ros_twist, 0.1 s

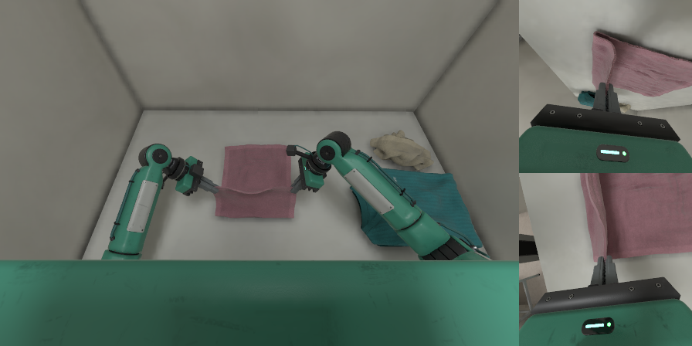R 479 -115 950, -8 38 -92, 100 0 -9, 3. L 479 151 946, -7 -67 -74, 100 0 -9, 3. Base. Head 0 57. Camera 125 1 1598, 54 0 -84, 0 -100 0

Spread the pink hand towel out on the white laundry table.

right_twist: {linear: {x: 0.119, y: -0.006, z: -0.064}, angular: {x: 0.01, y: 0.42, z: 0.00}}
right_gripper: {position: 0.000}
left_twist: {linear: {x: 0.118, y: -0.009, z: -0.065}, angular: {x: 0.00, y: 0.42, z: 0.03}}
left_gripper: {position: 0.000}
cmd_vel: {linear: {x: 0.000, y: 0.000}, angular: {z: 0.00}}
head: {pan: 0.00, tilt: 0.00}
